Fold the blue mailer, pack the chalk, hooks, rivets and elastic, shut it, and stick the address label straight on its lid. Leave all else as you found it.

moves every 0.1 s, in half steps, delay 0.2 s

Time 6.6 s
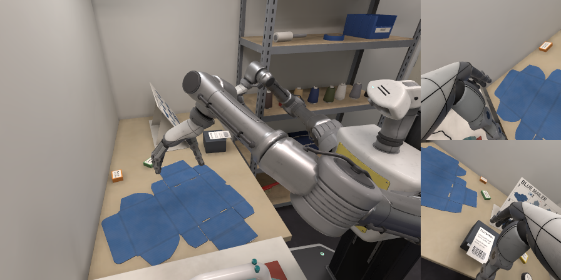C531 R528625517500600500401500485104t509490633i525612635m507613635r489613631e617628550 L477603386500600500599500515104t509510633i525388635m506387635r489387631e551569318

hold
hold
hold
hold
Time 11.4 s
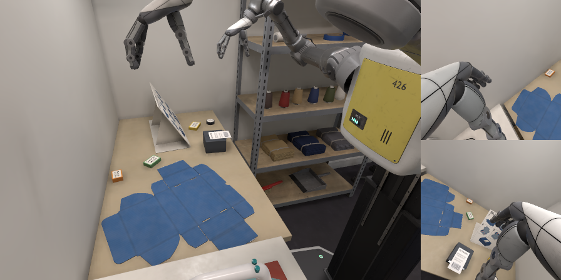C531 R527552516500600500401500486104t509490633i525612635m507613635r489613631e616557547 L474530386500600500599500514104t509510633i525388635m506387635r489387631e545498316

R504460498e500460500 L504460498e498464505
R506458498e498460501 L503458497e498462505
R503458497e498460501 L503458497e498462505
R503460497e498458501 L506460498e497464503
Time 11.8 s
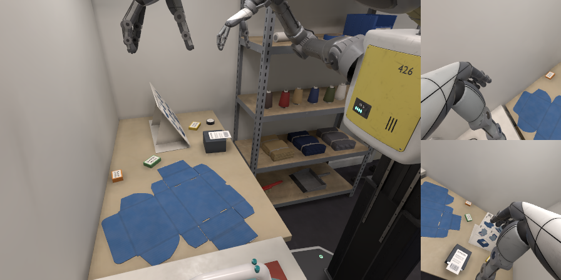C531 R527544516500600500401500486104t509490633i525612635m507613635r489613631e616548547 L474522386500600500599500514104t509510633i525388635m506387635r489387631e545490316

R503464497e500462500 L506466498e495466504
R504470498e502466499 L503470497e494468502
R504476498e502474499 L503478497e495478504
R504484498e500482500 L503486497e498488505
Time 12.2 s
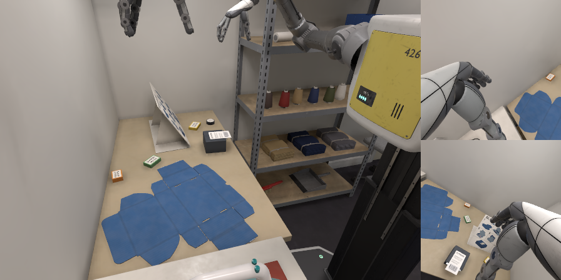C531 R527536516500600500401500486104t509490633i525612635m507613635r489613631e616540547 L474514386500600500599500514104t509510633i525388635m506387635r489387631e545481316

L503492497
hold
R503496497
hold
